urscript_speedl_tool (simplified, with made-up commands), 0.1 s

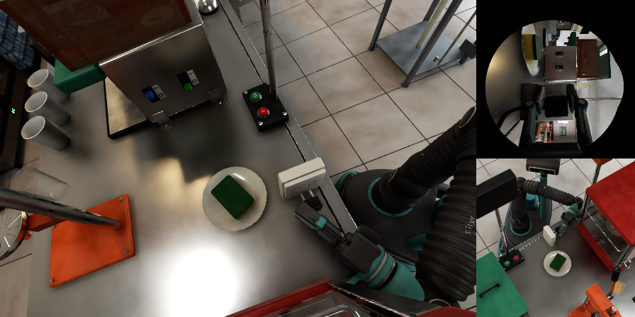R 35 487 100, -75 -2 67, -1 -100 -5, 39. Camera 1521, -18 89 42, 98 20 0

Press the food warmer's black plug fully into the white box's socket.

speedl(in_tool([-0.016, 0.003, 0.008, 0.00, 0.00, 0.00]), a=5)
rq_move(176)
